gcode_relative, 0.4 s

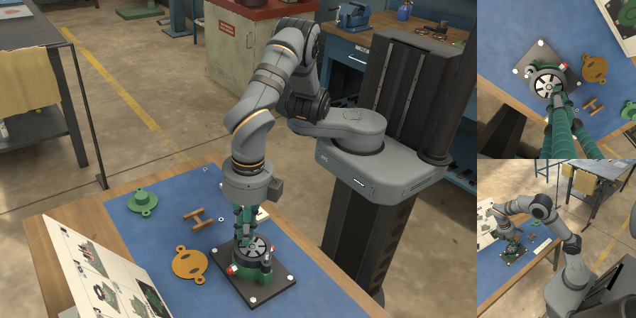R 523 101 950, -1 0 -100, 100 -2 -1, 8. Base. Camera 863 566 1580, -46 -67 -59, -83 55 2

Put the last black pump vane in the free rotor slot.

G91 G1 X-0.2 Y0.2 Z5.5 A0.0 B0.0 C-0.5 S54.6
